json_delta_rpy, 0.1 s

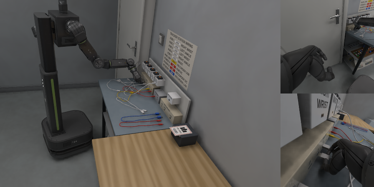R 583 -388 16, 45 -15 -88, -28 -96 3, 6, tips 15 26 91, 15 50 92, 6 38 52, -9 37 47, -19 35 42. L 272 317 180, -14 -51 -85, -97 26 0, 15, tips 14 -20 90, 14 -58 91, 6 -37 62, -8 -34 56, -18 -33 50. Base. Camera -400 -1719 843, 52 70 -49, 83 -54 10

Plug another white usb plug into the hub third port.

{"right": {"position": {"x": 1.8, "y": -0.8, "z": -0.1}, "grip": 0.00}}
